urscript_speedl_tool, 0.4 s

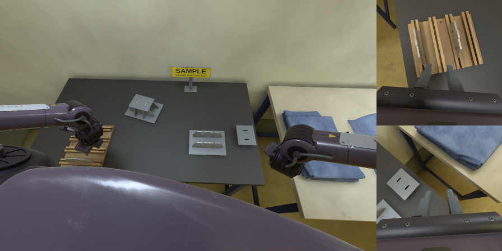R 354 610 220, 42 82 39, 68 0 -73, 30. L -428 665 289, -47 87 16, 32 0 95, 30. Base. Camera 1626, 0 87 50, 100 0 0

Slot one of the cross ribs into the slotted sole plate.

speedl(in_tool([0.000, -0.001, 0.000, 0.00, 0.00, 0.00]), a=5) # right
rq_move(186) # right
speedl(in_tool([0.066, -0.126, 0.097, 0.32, 0.10, -0.53]), a=5) # left
rq_move(186) # left
set_base([0.000, 0.000, 0.000])
